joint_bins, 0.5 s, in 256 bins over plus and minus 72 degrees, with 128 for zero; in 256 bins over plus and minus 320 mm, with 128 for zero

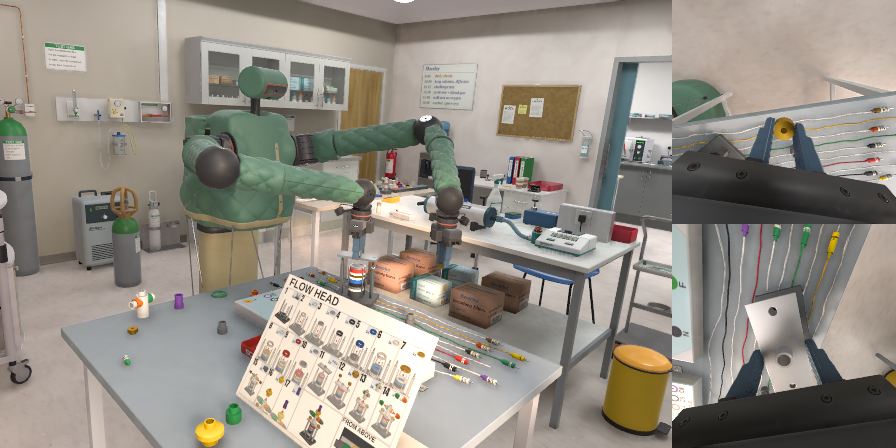R joints 94 28 -102 114 -92 79 58, 657 20 167, 0 0 -100, -46 89 0, 55. L joints 107 31 -125 87 107 -66 116, 886 177 167, 0 0 -100, 93 -37 0, 25. Torso joints 752. Base. Camera 1728 -1133 642, -70 68 -23, 69 72 5

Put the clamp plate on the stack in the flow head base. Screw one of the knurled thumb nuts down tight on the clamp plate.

127 128 127 128 127 127 128 107 128 128 128 128 128 128 128 38 128 128 128 128
